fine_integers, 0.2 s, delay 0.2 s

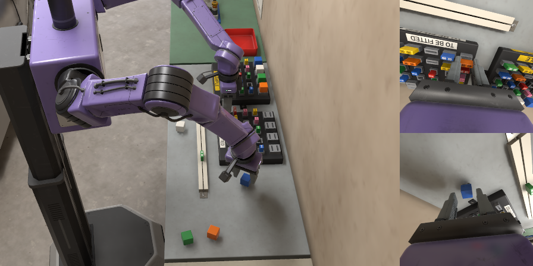R 494 -290 922, 17 20 -97, -77 64 0, 46. L 512 6 941, 0 0 -100, 18 98 0, 28. Base. Camera 176 -1152 1987, 15 70 -70, 98 -21 -1
49372,-28982,92174,-12373,26254,1565,4570,51170,606,94078,-2861,-31274,-26,2767,0,0,0

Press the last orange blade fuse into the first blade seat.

49395,-28965,92183,-12382,26255,1559,4570,51110,616,92750,-2854,-31280,-7,0,2,0,-3
